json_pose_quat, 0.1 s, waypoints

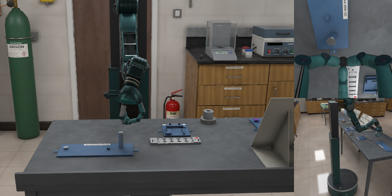R 554 31 106, 0 0 -100, -87 50 0, 13, tips 0 -16 138, 15 8 137, -10 6 136. Base. Camera 1927 92 640, -96 1 -30, 0 100 0
{"arm": {"position": [0.554, 0.031, 0.106], "rotation": [0.001, -0.502, 0.865, -0.001], "gripper": 0.013, "thumb": [0.000, -0.016, 0.138], "index": [0.015, 0.008, 0.137], "middle": [-0.010, 0.006, 0.136]}, "base": [0.000, 0.000, 0.000]}

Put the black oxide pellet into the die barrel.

{"arm": {"position": [0.506, 0.092, 0.103], "rotation": [-0.002, -0.559, 0.829, 0.000], "gripper": 0.000, "thumb": [0.000, -0.009, 0.133], "index": [0.006, 0.001, 0.131], "middle": [-0.004, 0.003, 0.131]}, "base": [0.000, 0.000, 0.001]}
